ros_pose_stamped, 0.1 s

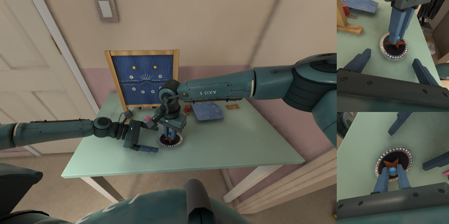R 411 68 37, 0 -1 -100, 33 94 -1, 21. L 395 128 19, 22 -89 -40, -97 -24 0, 98. Base. Camera 112 16 433, 74 15 -66, 19 -98 0
right_pose: {position: {x: 0.4107, y: 0.0676, z: 0.0371}, orientation: {x: -0.167, y: -0.986, z: 0.003, w: 0.000}}
right_gripper: {position: 0.0206}
left_pose: {position: {x: 0.3955, y: 0.1285, z: 0.0188}, orientation: {x: 0.660, y: -0.515, z: 0.432, w: 0.336}}
left_gripper: {position: 0.0981}
base: {forward: 0.0000, left: 0.0000, turn_left: 0.000}

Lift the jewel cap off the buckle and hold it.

right_pose: {position: {x: 0.4107, y: 0.0676, z: 0.0366}, orientation: {x: -0.150, y: -0.989, z: 0.003, w: 0.000}}
right_gripper: {position: 0.0000}
left_pose: {position: {x: 0.3955, y: 0.1285, z: 0.0188}, orientation: {x: 0.659, y: -0.515, z: 0.432, w: 0.337}}
base: {forward: -0.0001, left: -0.0001, turn_left: 0.000}
